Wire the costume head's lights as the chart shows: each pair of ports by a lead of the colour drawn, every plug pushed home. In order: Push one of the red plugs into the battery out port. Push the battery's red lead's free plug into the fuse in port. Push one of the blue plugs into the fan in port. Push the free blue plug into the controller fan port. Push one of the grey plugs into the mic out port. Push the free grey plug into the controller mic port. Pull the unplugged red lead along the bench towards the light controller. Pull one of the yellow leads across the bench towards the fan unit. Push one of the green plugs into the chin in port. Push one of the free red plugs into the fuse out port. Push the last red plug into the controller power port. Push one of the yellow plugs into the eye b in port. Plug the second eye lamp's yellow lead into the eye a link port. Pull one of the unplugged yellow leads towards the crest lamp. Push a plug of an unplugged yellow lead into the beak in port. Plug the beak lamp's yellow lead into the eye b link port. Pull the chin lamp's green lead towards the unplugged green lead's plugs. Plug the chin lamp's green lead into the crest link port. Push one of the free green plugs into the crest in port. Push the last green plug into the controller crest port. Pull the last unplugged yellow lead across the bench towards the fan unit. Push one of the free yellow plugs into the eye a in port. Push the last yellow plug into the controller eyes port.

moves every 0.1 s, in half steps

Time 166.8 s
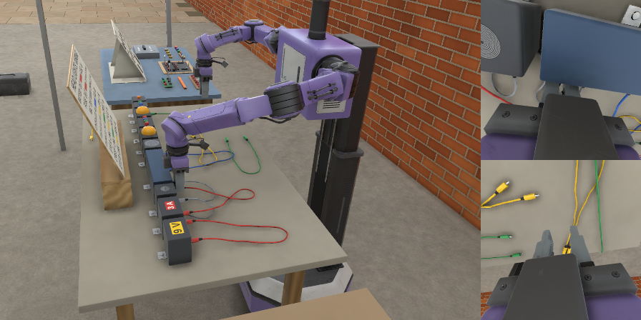C528 R469658691499600499470500596030e521600757 L459684541501600501470500595011e533597519

L481500493499500503500
hold
hold
hold
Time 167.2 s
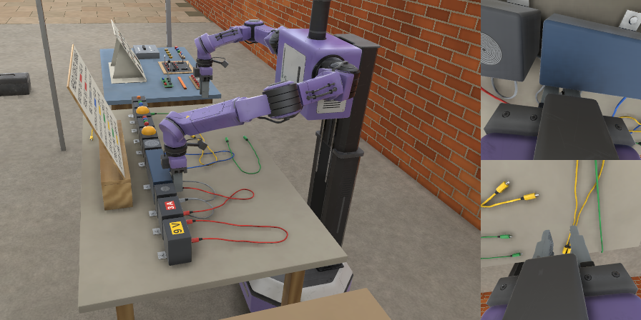C528 R469658691499600499470500595030e521600757 L458684541502600501470500595011e532597520

R495508484502514499500 L487500494
R489516467502532499500 L484500493
R484526442502554499500 L481500493
R479534426500570500500 L482500494
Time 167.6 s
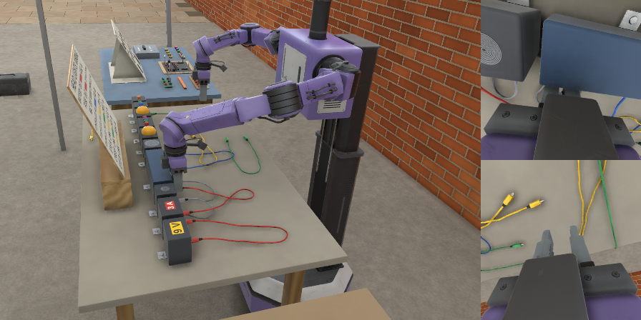C528 R468661685500600500491500600030e516603755 L458684541502600501470500595011e531597520

R476540414500578500500 L490500495
R474542411500582500500 L495500496499500503516
R475542410500584500500e434550437 L496500498
R479540412500584500500e442550435
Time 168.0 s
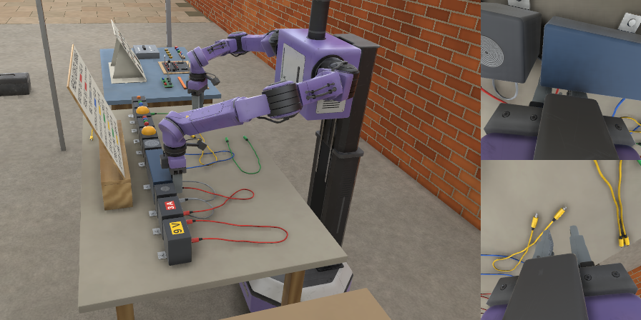C528 R463668670500600501540499592030e504612745 L458684540501600501470500595027e532597520

R483536419500580500500 Le502508496
R484532428498570501500
R487526445498554501500 L500498500
R490516461498538501500 L502490499
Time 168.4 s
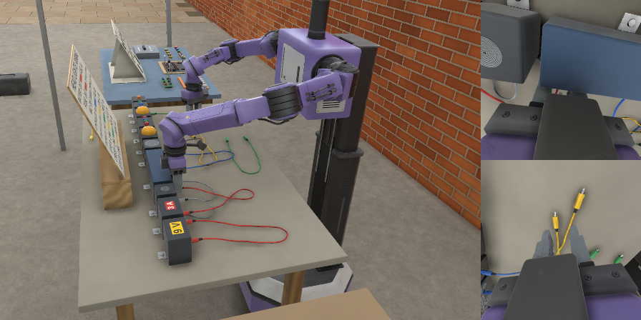C528 R460674658500600501572499569030e496618735 L458684541501600500470500596027e532598519

R497508480 L510468501
R500504493500510500500 L523446503
L555432497
R500500500 L587428485
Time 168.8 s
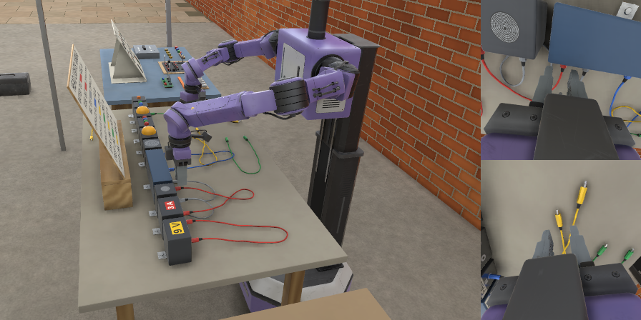C528 R460675657501600501577499564030e494619733 L463675540500600500470500595027e536593516

L616438471e608466432
L633452464500500500503e629480431
R502498499 L640462461e640496438
L642466460e649506449
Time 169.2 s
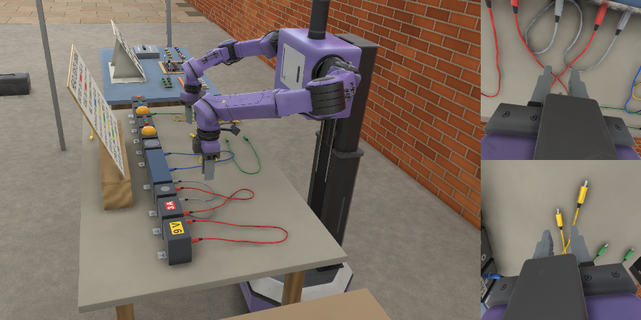C528 R460675656501600501577499564030e494619733 L486666534499600500470500595030e557588504

L642468460e657522461
L640468461e659538476
L633470464
L618474468
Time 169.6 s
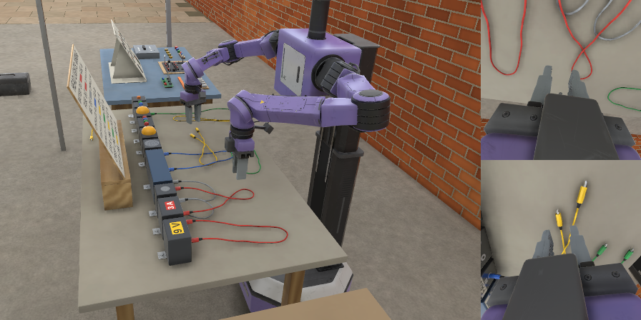C528 R460675656501600501577499564030e494619733 L509661527499600500470499595030e585593499

L592480474
L564486482
L534492491
hold
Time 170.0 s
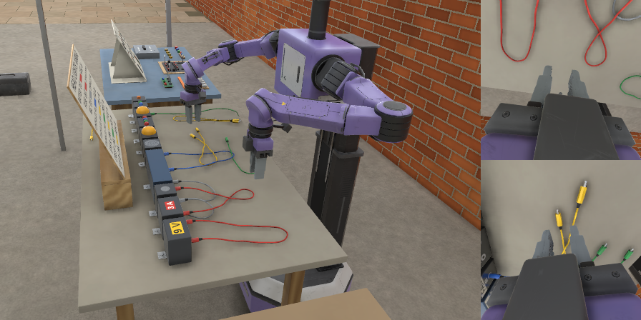C528 R460675656501600501577499564030e494619733 L520658524499600500470500595030e600601501

hold
L502500499
hold
R500504500
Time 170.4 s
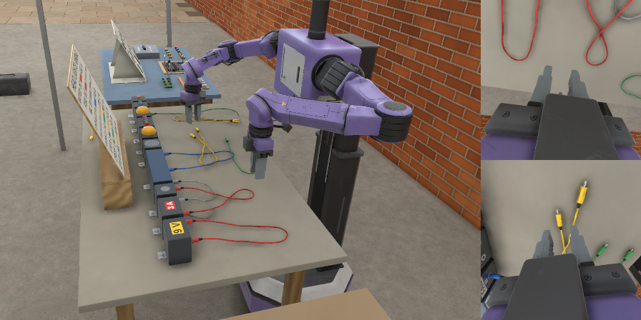C528 R460675656501600501577499564030e494619733 L520658524500600500470500595030e601601501

R501522497498500501500
R501544495
R502564492498502501500
R500574493e508534490
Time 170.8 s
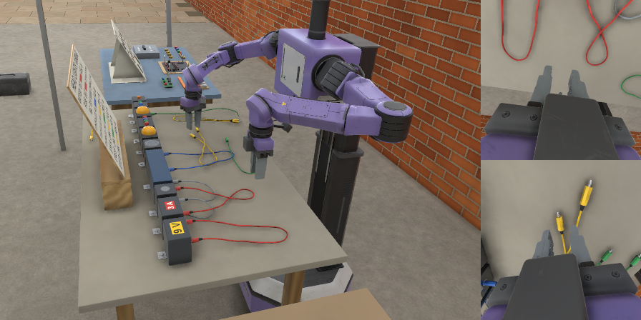C528 R460682655500600500577500564030e495621732 L520658524500600500470500595030e601601501

R500566496e508532490
R501550497e508526493
R502530499
R500516500
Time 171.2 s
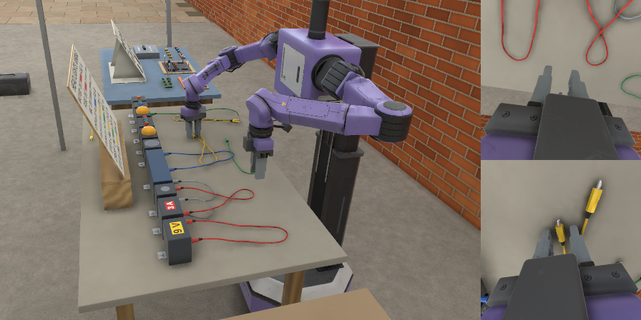C528 R460691655500600500577500563030e496626730 L520658524500600500470500595030e601601501

R500508500
R500504500500500500470
hold
hold
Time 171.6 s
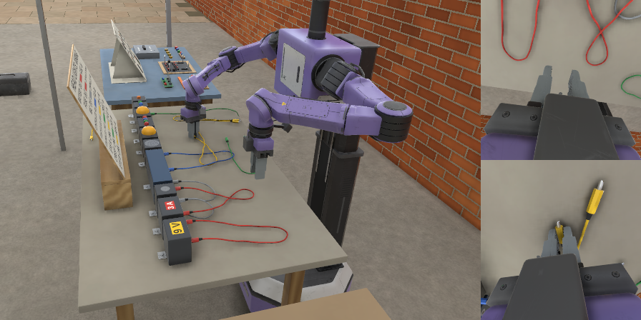C528 R460692655500600500577500563011e496626730 L520658524500600500470500595030e601601501

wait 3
R500494500
R501470502
R497440502500498500500
R485416509500482500500e492468510
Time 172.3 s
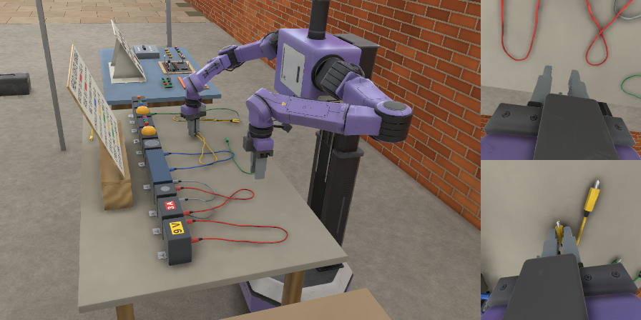C528 R460689655500600500577500563011e495624731 L520658524500600500470500595030e601601501

R467410515500464500500e492470507
R444436527500438500500e495480503
R426466536500420500500e496494498
R416492542501406502500e495504491
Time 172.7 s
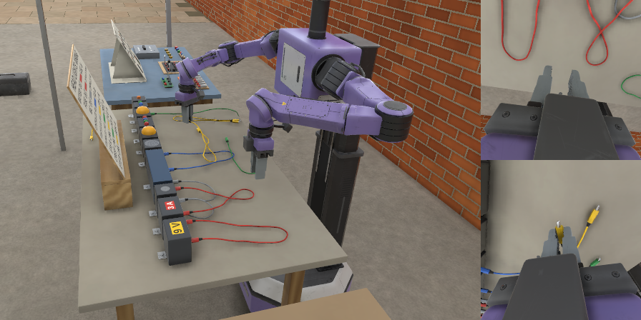C528 R452675659500600499554501584011e494620732 L520658524500600500470500595030e601601501

R411498542501402502500e492506486
R409502543501402502500e491510482
R412504540501406502500e488510477
R417522532501420502500e485516467
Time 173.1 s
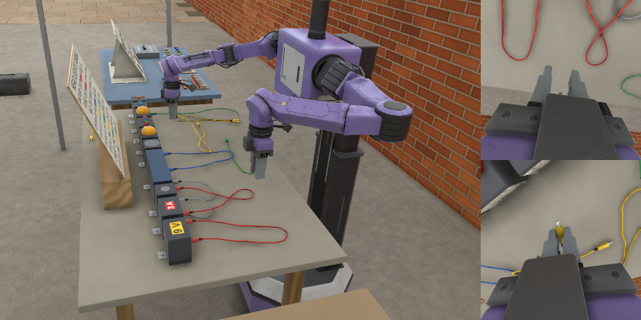C528 R436675666500600499498501600011e493622729 L520658524500600500470500595030e601601501

R424538521501440502500e485522460
R441548508501464502500
R460544499499482503500
R478530495
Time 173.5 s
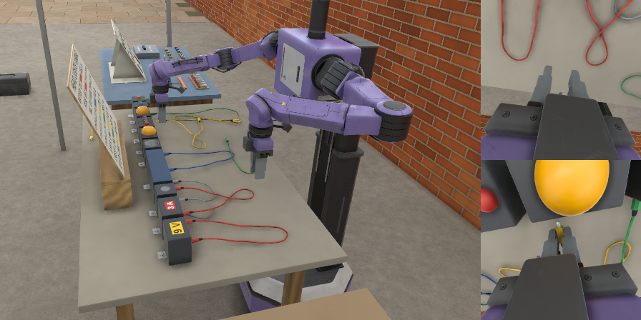C528 R425682669500600500471501596011e490625722 L520658524500600500470500595030e601601501

hold
hold
hold
R495502499
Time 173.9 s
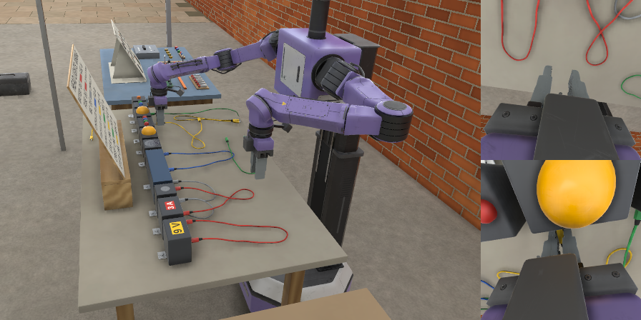C528 R424684668499600499470500595011e490626721 L520658524500600500470500595030e601601501

R488502500502502499500
R485500498
R484500496
R482500494
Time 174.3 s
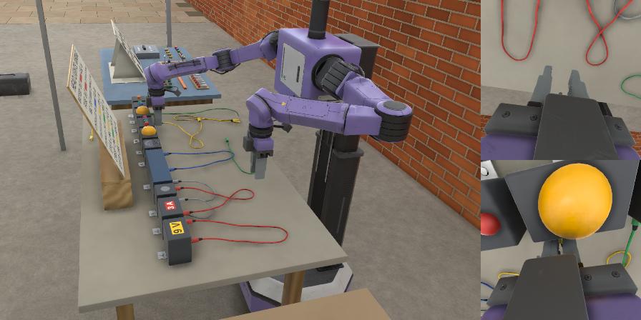C528 R421684668500600500471500596011e489625719 L520658524500600500470500595030e601601501

R482500494
R481498495
R480498494
hold
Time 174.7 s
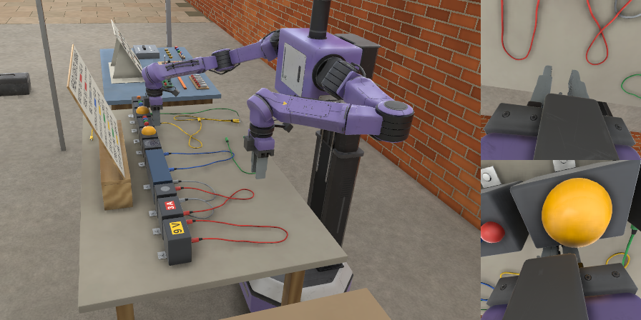C528 R420684667501600500471500596011e487625716 L521658524500600500470500595030e601601501

R484500496499500503500
hold
hold
hold
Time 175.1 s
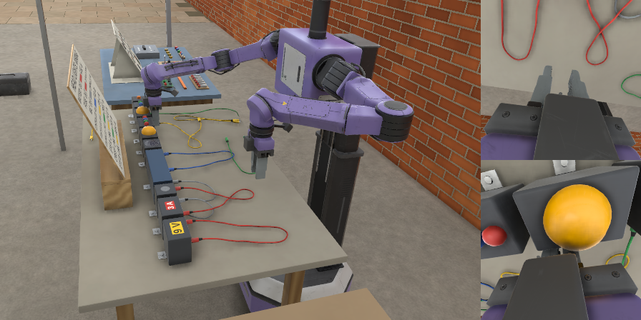C528 R419684667501600500470500595011e487625715 L520658524500600500470500595030e601601501

hold
R486500497
R482500494
R482500494
hold
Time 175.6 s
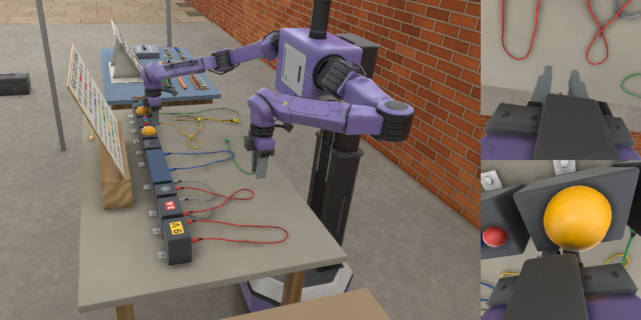C528 R419684667501600501470500595011e486625714 L521658525500600500470500595030e601601501

R489500497e503506501
R495500499499500503516
R497500499
L497502499
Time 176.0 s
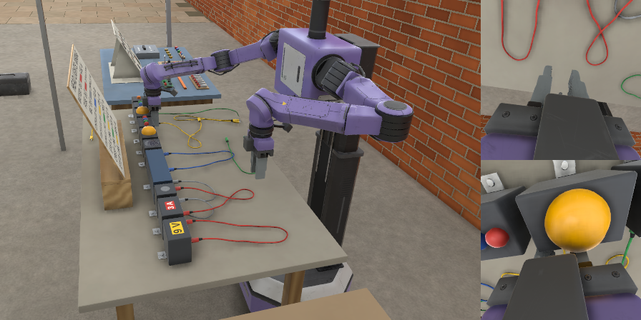C528 R419684667501600500470500596027e487625715 L520658524500600500470500595030e601601501

hold
hold
R500498500
R501490502
R509466504500502500500
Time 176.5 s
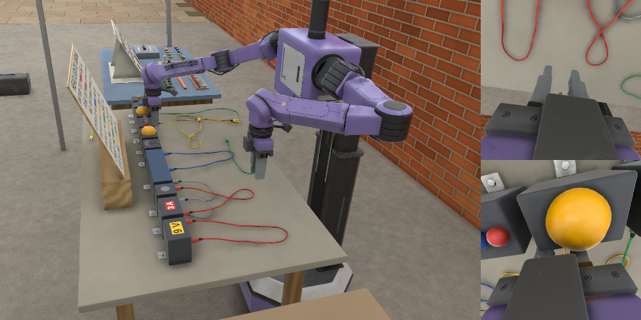C528 R419684667500600500470500595027e487625715 L520658524500600500470500595030e601601501

R525442506500508500500
R550438509500534500500e515478552
R573450512500560500500e525480564
R589472511499584498500e533482569
